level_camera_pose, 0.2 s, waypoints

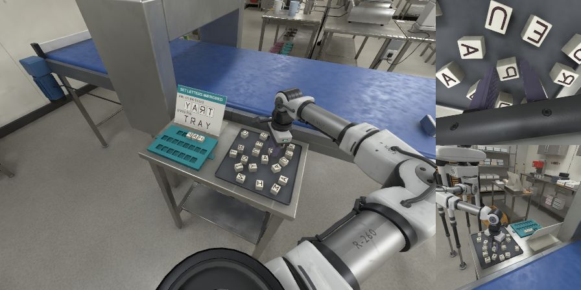R 215 529 490, 0 100 1, -11 -1 99, 33. Base. Head 2 46. Camera 559, 0 72 70, 100 0 0
R554632372500600501489499599033 B500500500 E500500

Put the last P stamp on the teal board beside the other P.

R554633372
